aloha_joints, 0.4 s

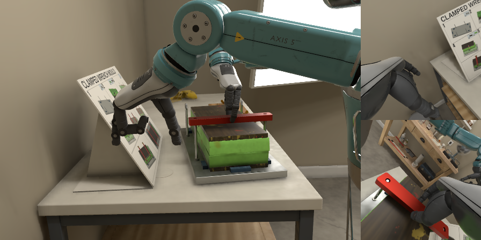R joints 106 5 -77 76 108 -71 -37, 491 111 938, 3 1 -100, -30 95 0, 12, tips 15 28 124, 16 66 125, 6 45 63. L joints 115 74 -84 83 96 -63 23, 610 447 977, 6 -33 -94, -99 -14 -1, 62, tips 15 5 124, 15 -99 125, 6 -43 74. Torso joints 166. Base. Camera 426 947 1136, 23 -94 -24, -97 -22 -5
[2.004, 1.297, -1.474, 1.443, 1.676, -1.100, 0.398, 0.64, 0.015, 0.005, 0.124, 0.015, -0.099, 0.125, 0.006, -0.043, 0.074, 1.857, 0.079, -1.351, 1.333, 1.891, -1.241, -0.653, 0.13, 0.015, 0.028, 0.124, 0.016, 0.066, 0.125, 0.006, 0.045, 0.063, 0.166, 0.000, 0.000, 0.000]

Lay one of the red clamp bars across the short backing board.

[2.004, 1.297, -1.474, 1.444, 1.676, -1.100, 0.399, 0.64, 0.015, 0.005, 0.125, 0.015, -0.099, 0.125, 0.006, -0.044, 0.074, 1.853, 0.077, -1.353, 1.334, 1.887, -1.237, -0.650, 0.00, 0.019, 0.061, 0.110, 0.021, 0.034, 0.111, 0.006, 0.045, 0.063, 0.166, 0.000, 0.000, 0.000]
